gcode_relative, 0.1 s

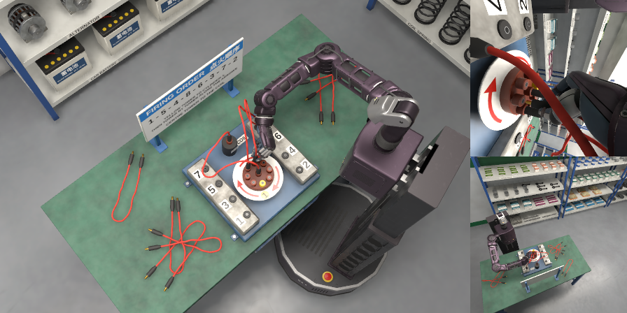R 380 140 150, 16 74 -65, -97 25 5, 3, tips 12 28 104, 13 49 105, 5 38 53, -8 36 47, -18 35 43. Base. Camera 90 722 1744, 20 -32 -93, -82 -57 1

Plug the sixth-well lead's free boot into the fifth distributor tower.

G91 G1 X-0.1 Y0.0 Z-2.8 A0.0 B0.0 C0.0 S0.0
